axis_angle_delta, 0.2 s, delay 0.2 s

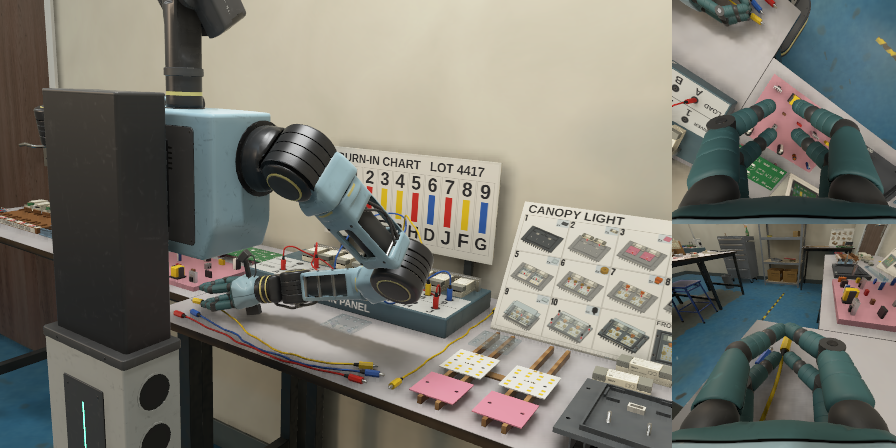R 245 158 43, -27 94 -23, 96 27 0, 0, tips 19 -4 132, 19 6 133, -19 7 132, -19 -10 133. L 357 348 234, -18 -12 -98, -57 82 0, 16, tips 19 16 131, 19 -16 131, -19 -16 131, -19 16 131. Base. Camera -661 -820 504, 80 56 -22, 58 -81 3

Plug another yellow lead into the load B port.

right position: 0.0 0.0 0.1; rotation: 0.63 0.59 0.51 0.1; thumb: 0.0 2.2 -1.3; index: 0.0 -3.4 -2.3; middle: 0.0 -3.2 -2.2; ring: 0.0 3.4 -2.2
left position: 0.0 0.0 0.0; gripper: 1.6; thumb: 0.0 0.0 0.0; index: 0.0 0.1 0.0; middle: 0.0 0.0 0.0; ring: 0.0 0.0 0.0
base: 0.0 0.0 0.0
